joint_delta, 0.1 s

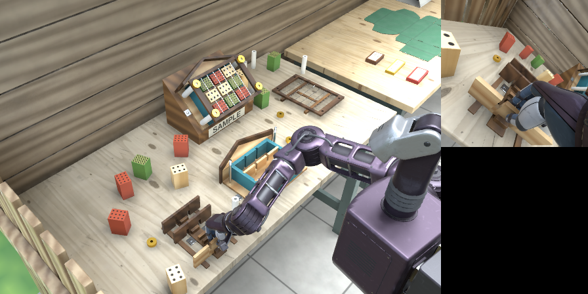R joints 82 -8 -109 97 -137 81 -74, 415 182 47, 0 0 -100, 99 17 0, 2, tips 12 31 104, 21 46 105, 3 46 105, -8 35 48, -17 32 45. Torso joints 665. Base. Camera -187 591 1076, 60 -43 -67, -58 -81 0

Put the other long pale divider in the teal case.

R510500504507510503501498t505530484i495484492m501486492r500500500l501500500 B500500500
